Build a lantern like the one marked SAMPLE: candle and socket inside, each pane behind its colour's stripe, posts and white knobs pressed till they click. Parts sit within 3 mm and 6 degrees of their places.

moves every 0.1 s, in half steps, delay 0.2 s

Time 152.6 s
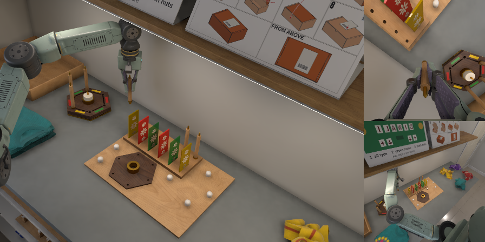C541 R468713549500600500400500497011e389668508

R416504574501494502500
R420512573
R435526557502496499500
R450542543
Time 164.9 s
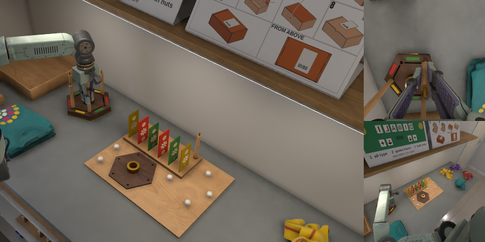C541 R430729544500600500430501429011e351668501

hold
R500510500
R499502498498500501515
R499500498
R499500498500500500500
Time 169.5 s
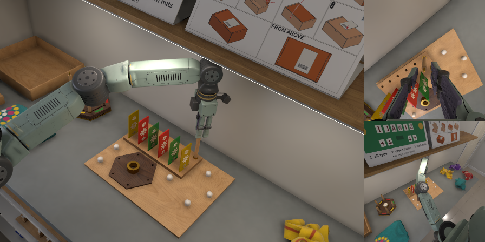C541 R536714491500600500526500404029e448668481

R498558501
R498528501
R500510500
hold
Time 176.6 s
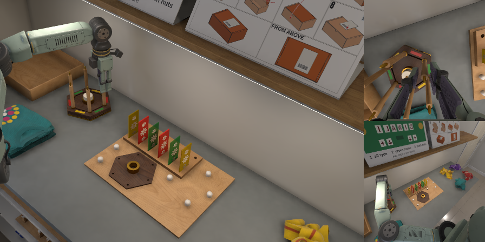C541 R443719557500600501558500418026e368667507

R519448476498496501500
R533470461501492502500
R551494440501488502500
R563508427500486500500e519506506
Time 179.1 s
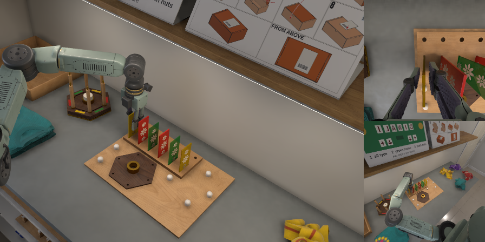C541 R477733517500600500577500436020e387671509

R500500500500500500480
hold
hold
hold
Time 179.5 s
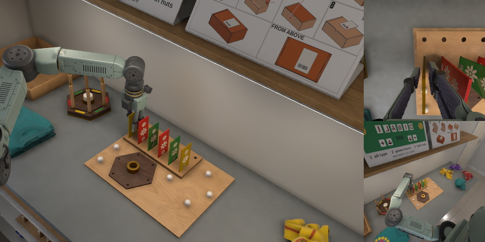C541 R477735517500600500577500436017e387672510

hold
hold
hold
hold
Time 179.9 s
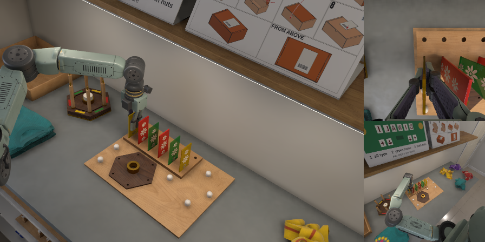C541 R477735517500600500577500436003e387672510

R500496500
R500484500
R500464500500502500500
R500436500500510500500
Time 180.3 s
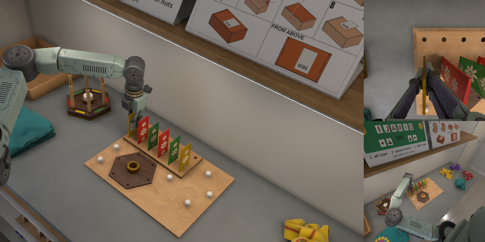C541 R477734517500600500577500436003e387672510

R498410501500520500500
R495396504500526500500
R491390512500532500500
R477402531498536501500
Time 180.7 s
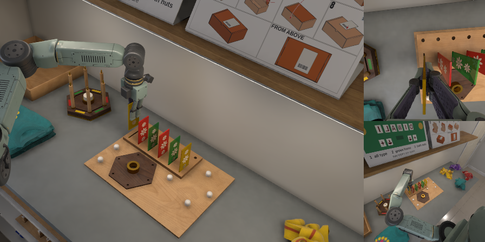C541 R477719517500600500571500429003e387666508

R462420549498536501500
R448442567500538500500
R441460578503540501500
R438480582501540502500
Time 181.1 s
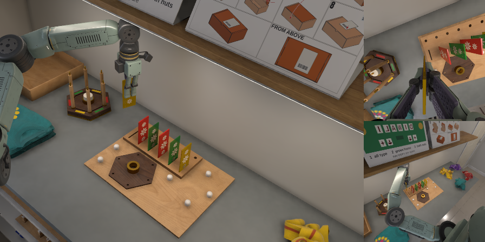C541 R471700525501600499550499413003e385660505

R436492584500540500500
R433496587500540500500
R435498585503540501500
R433500587503540501500
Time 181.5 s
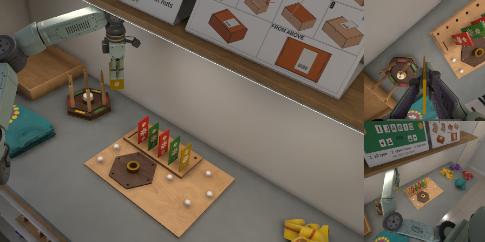C541 R457695542501600499522499403003e379661506

R432500590503538501500
R429498593500538500500
R430498591500536500500
R441504578503528501500
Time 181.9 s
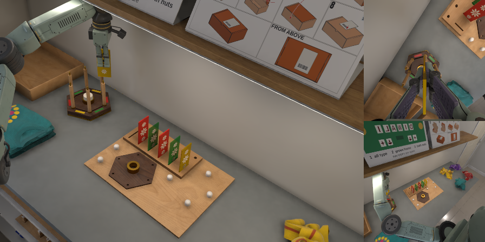C541 R442695561500600500494500400003e377664507

R456512560503520501500
R475522537503514501500
R491528516503508501500
R498520505
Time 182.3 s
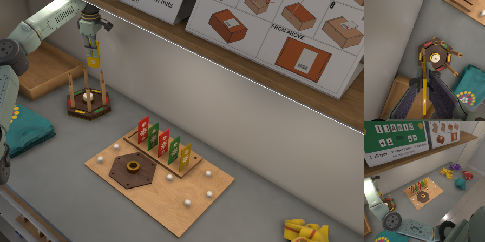C541 R431696576501600499475499403003e380666508

R500506500
hold
hold
R500516500
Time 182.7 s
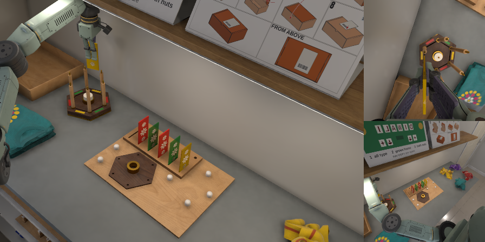C541 R430700577500600500473500404003e379667508

R502536499
R500564500
R500580500
R500586500
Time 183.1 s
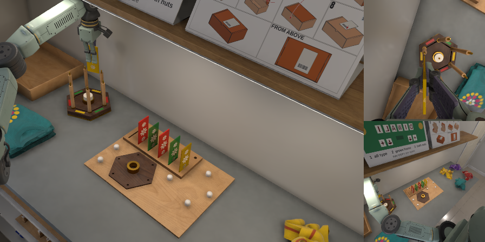C541 R430705577500600500473500404003e377669509

R500580500
R500566500
R500550500
R500534500
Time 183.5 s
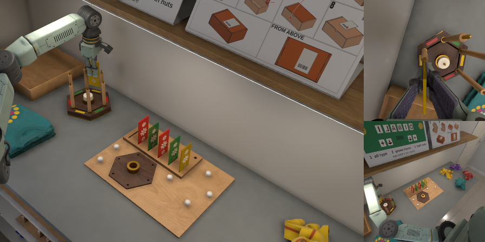C541 R430722577500600500473500404003e372678510

R502524499
R500520500
R500520500
R500520500
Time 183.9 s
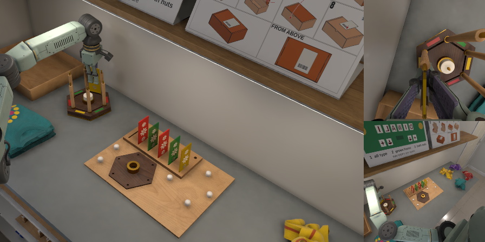C541 R430729577500600500473500404003e370682511

R500518500
R500512500
hold
hold
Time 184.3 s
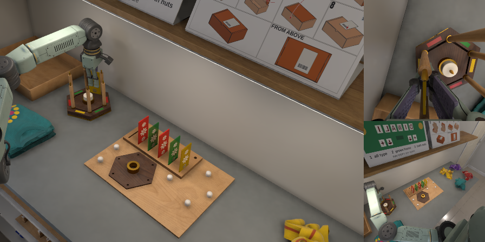C541 R430734577500600500473500404003e369684511

R500500500500500500510
R500500500500500500503
R500498500
R500486500
R500470500
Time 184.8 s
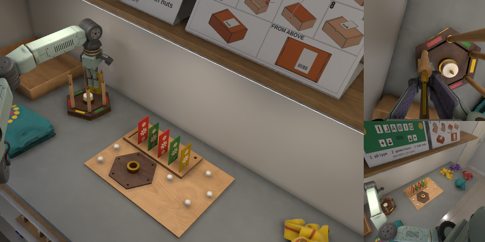C541 R430734577500600500473500404009e369684511

R500450500
R500436500
R500442500
R500460500
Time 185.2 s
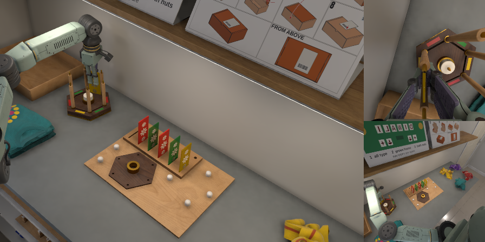C541 R430728577500600500473500404008e370681511

R500482500
R500490500500500500512
R500482500
R502466499
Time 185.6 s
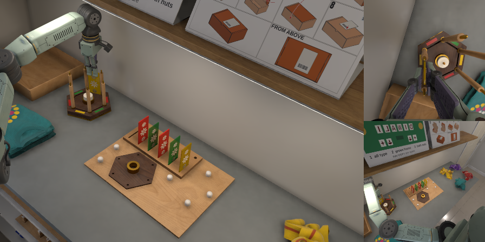C541 R430719577500600500473500404008e372677510

R506450494500494500500
R513444483500488500500
R531456461500482500500
R549474442500474500500
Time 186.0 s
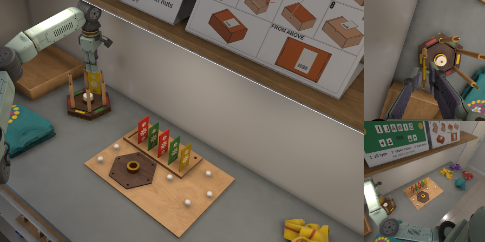C541 R431712576500600500475500403020e374673509

R561496427500468500500
R565506420500462500500
R567508419498460501500
R564508422498460501500e513502502
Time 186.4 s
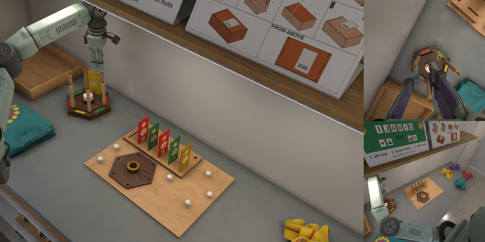C541 R440706565500600501492501400020e374669508

R564508424497460499500
R559508428499462498500
R559508428499462498500
R559508426498460501500
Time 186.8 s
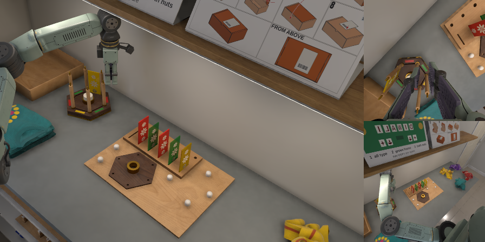C541 R453708549500600500521500402020e376669508

R561508427498460501500
R564508422500460500500
R565508420499462498500
R567508419499462498500
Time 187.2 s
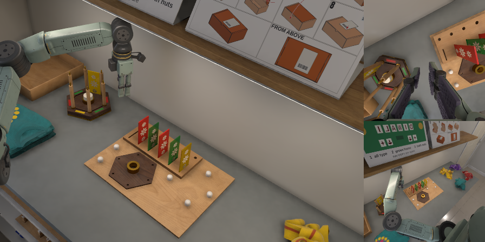C541 R466709533500600500548500412020e382667508

R567510419500464500500
R561510427500470500500
R541512449499480498500
R523516470497488499500
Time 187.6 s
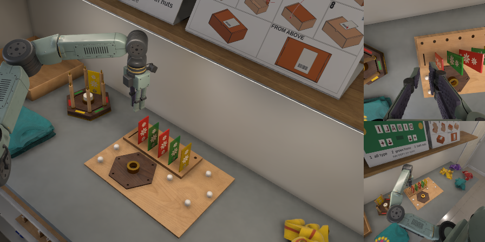C541 R480711516500600501570501429020e392664507

R509512490
hold
R498500501
hold
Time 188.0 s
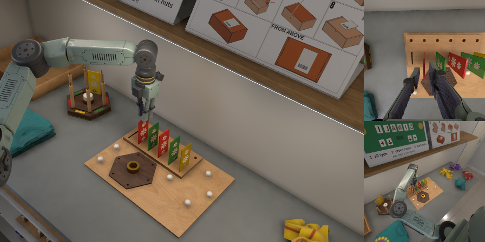C541 R487714509500600500577500436020e397664506

R500504500
R500520500
R497542499
R498566501
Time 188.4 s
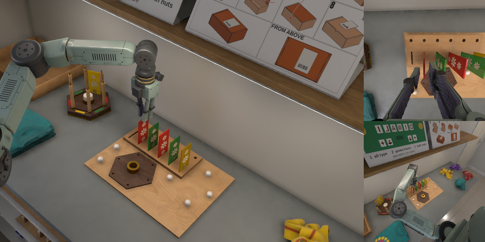C541 R487714509500600500577500436020e397664506

R500584500
R500576500
R500558500
R500528500
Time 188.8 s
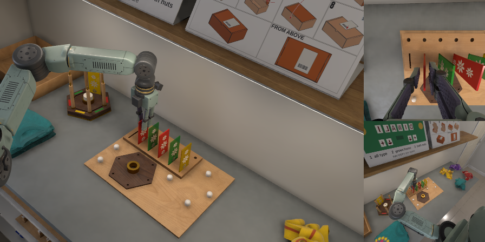C541 R486727509500600500577500436020e396670508

hold
hold
R500498500500500500480
hold
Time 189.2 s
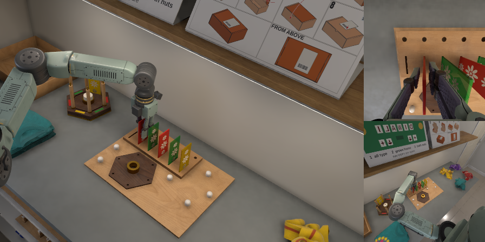C541 R486735509500600500577500436020e396673509

hold
hold
hold
hold
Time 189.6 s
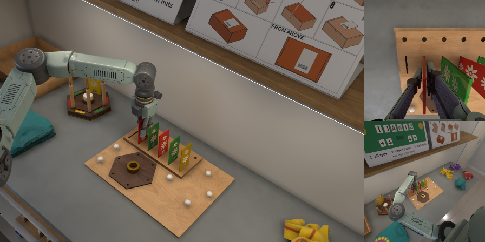C541 R486735509500600500577500436005e396673509

hold
hold
R500498500
R500484500
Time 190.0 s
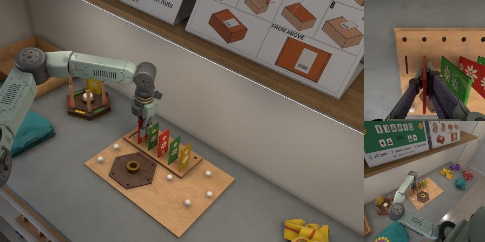C541 R486735509500600500577500436003e396673509

R500466500500498500500
R500438500502492499500
R498414501500488500500
R493400505500482500500
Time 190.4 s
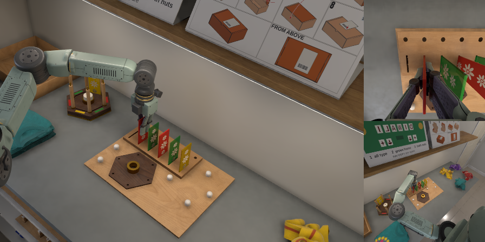C541 R486731509500600500577500437003e396671509

R484394510500478500500
R466406523501476502500
R445422536499474503500
R426444549498472501500e439480494
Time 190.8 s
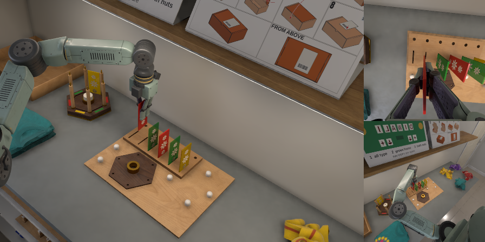C541 R485711510501600500585500447003e395662505

R414462556500472500500e427490496
R406478563500470500500
R404488564501468502500
R404494564501468502500
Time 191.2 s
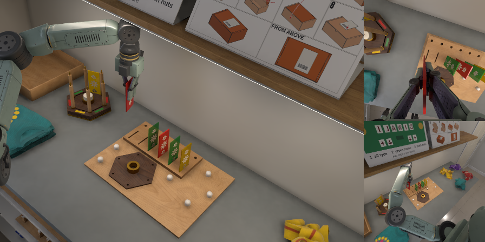C541 R470698519500600500593500464003e383656504

R403496562501470502500
R403496562500470500500
R406496563500470500500
R406496563500472500500
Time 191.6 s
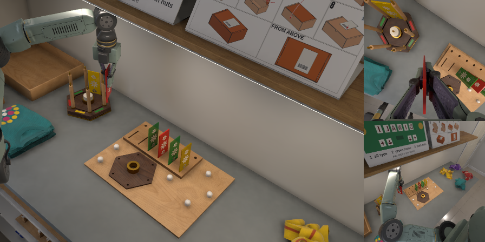C541 R450696533500600500599500487003e367656501

R406496563501472502500
R404496564501474502500
R406496563501476502500
R421502551500482500500
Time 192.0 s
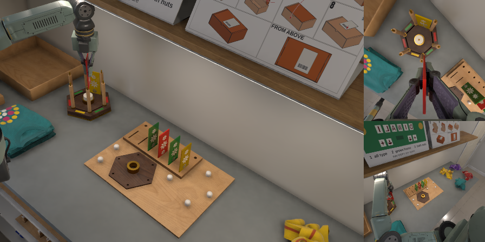C541 R430696546501600500600499508003e356656498

R441510538500486500500
R466522523501490502500
R484528510
R497518503
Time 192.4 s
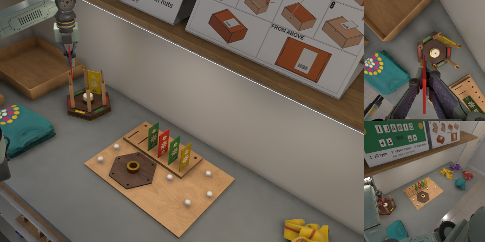C541 R413696557501600500598499522003e349657496

R500506500
R502500499
hold
R502502499
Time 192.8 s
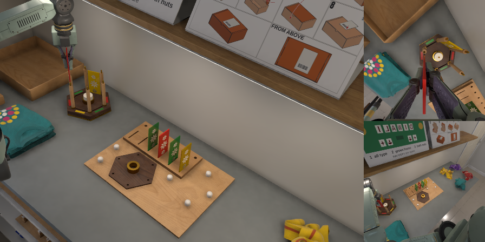C541 R410700558500600500597500524003e348659496

R502516499
R500534500
R500560500
R500580500
R500588500
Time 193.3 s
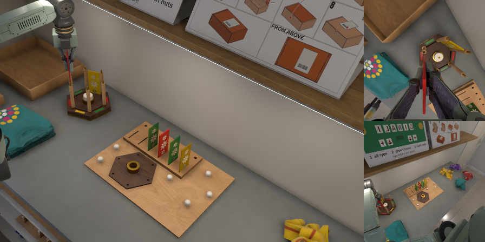C541 R411703558500600500597500524003e347660497

R500582500
R500564500
R499550498
R500536500
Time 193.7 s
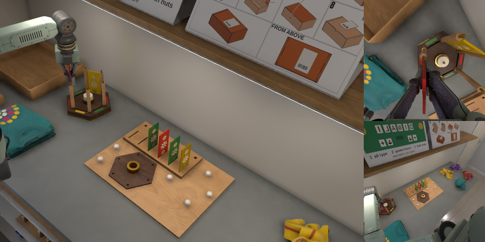C541 R411721558500600500597501524003e344668498

R500524500
R500520500
R500518500
R500518500
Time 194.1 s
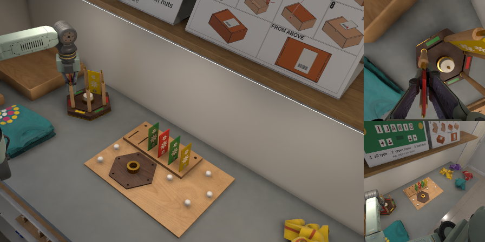C541 R411729558500600500597500524003e343672499

R500520500
hold
R500504500
hold
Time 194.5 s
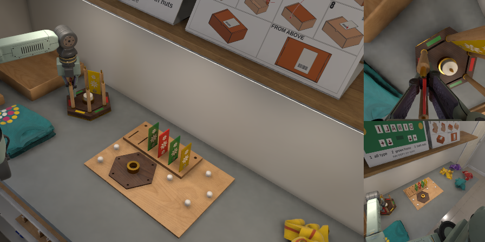C541 R411733558500600500597500524003e342673499

hold
R500502500500500500510
R500502500500500500503
R500494500
R500478500
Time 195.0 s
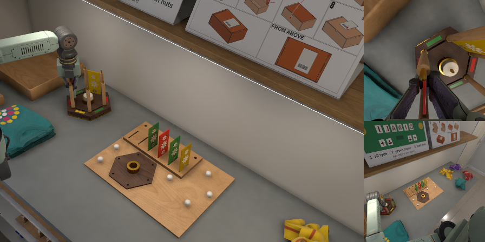C541 R411734558500600500597500524006e342674499

R500458500
R500440500
R500438500
R500450500
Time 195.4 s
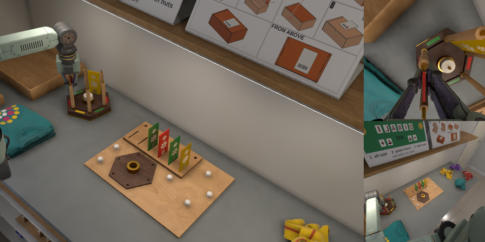C541 R411728558500600500597500524008e343672499

R500472500
R500488500
R500490500500500500512
R500476500e502496499
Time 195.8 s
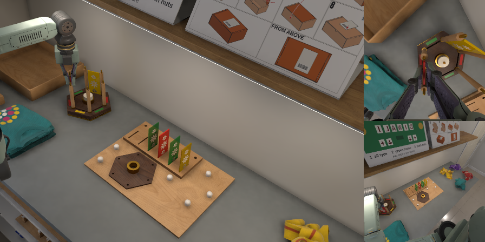C541 R411719558500600500597500524008e344667498

R504458499500502500500
R509444495500504500500
R524448483500510500500
R546464469500514500500
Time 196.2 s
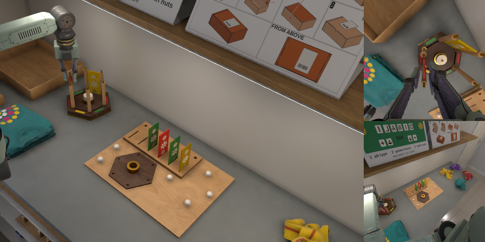C541 R411712558500600500597500523020e345665498

R567484455500518500500
R581498446500522500500
R587504441500526500500
R591506438500528500500
